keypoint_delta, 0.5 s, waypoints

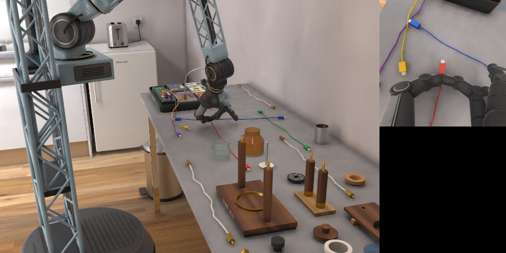R 67 565 1670, -12 86 49, 91 -10 40, 0, tips 0 -12 159, 30 108 170, 0 6 161, -30 109 169. Base. Camera 599, -1 33 94, 100 3 0

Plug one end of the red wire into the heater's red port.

R500476500501500499501500499t500504498i500489506m500491495r500495503 B500500500
